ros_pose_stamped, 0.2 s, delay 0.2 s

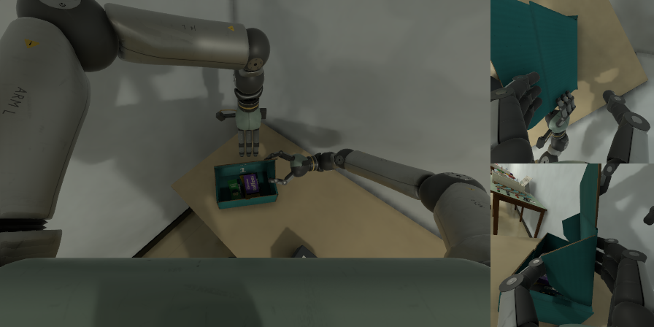R 499 -100 157, -13 99 -4, 85 13 51, 63, tips 0 -43 144, 23 38 147, 0 38 147, -23 38 147. L 550 -11 275, -1 0 -100, 100 3 -1, 100, tips 0 60 145, 23 -58 147, 0 -58 147, -23 -58 147. Base. Head 0 57. Camera 126 -2 775, 54 0 -84, 0 -100 0
right_pose: {position: {x: 0.4991, y: -0.0996, z: 0.1568}, orientation: {x: -0.317, y: -0.648, z: -0.578, w: 0.382}}
right_gripper: {position: 0.0627}
right_thumb: {thumb_x: 0.0000, thumb_y: -0.0426, thumb_z: 0.1445}
right_index: {index_x: 0.0230, index_y: 0.0380, index_z: 0.1465}
right_middle: {middle_x: 0.0000, middle_y: 0.0378, middle_z: 0.1468}
right_ring: {ring_x: -0.0230, ring_y: 0.0376, ring_z: 0.1469}
left_pose: {position: {x: 0.5496, y: -0.0110, z: 0.2745}, orientation: {x: -0.696, y: -0.718, z: 0.003, w: 0.001}}
left_gripper: {position: 0.0996}
left_thumb: {thumb_x: 0.0000, thumb_y: 0.0596, thumb_z: 0.1450}
left_index: {index_x: 0.0230, index_y: -0.0578, index_z: 0.1465}
left_middle: {middle_x: 0.0000, middle_y: -0.0577, middle_z: 0.1466}
left_ring: {ring_x: -0.0230, ring_y: -0.0577, ring_z: 0.1467}
base: {forward: 0.0000, left: 0.0000, turn_left: 0.000}
head: {pan: 0.000, tilt: 0.995}

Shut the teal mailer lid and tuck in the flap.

right_pose: {position: {x: 0.4928, y: -0.0999, z: 0.1504}, orientation: {x: -0.298, y: -0.663, z: -0.588, w: 0.356}}
right_gripper: {position: 0.0479}
right_thumb: {thumb_x: 0.0000, thumb_y: -0.0299, thumb_z: 0.1429}
right_index: {index_x: 0.0230, index_y: 0.0281, index_z: 0.1455}
right_middle: {middle_x: 0.0000, middle_y: 0.0275, middle_z: 0.1455}
right_ring: {ring_x: -0.0230, ring_y: 0.0274, ring_z: 0.1454}
left_pose: {position: {x: 0.5118, y: -0.0122, z: 0.2472}, orientation: {x: -0.696, y: -0.718, z: 0.020, w: 0.014}}
left_gripper: {position: 0.1003}
left_thumb: {thumb_x: 0.0000, thumb_y: 0.0600, thumb_z: 0.1449}
left_index: {index_x: 0.0230, index_y: -0.0574, index_z: 0.1464}
left_middle: {middle_x: 0.0000, middle_y: -0.0580, middle_z: 0.1465}
left_ring: {ring_x: -0.0230, ring_y: -0.0573, ring_z: 0.1467}
base: {forward: 0.0000, left: -0.0001, turn_left: 0.000}
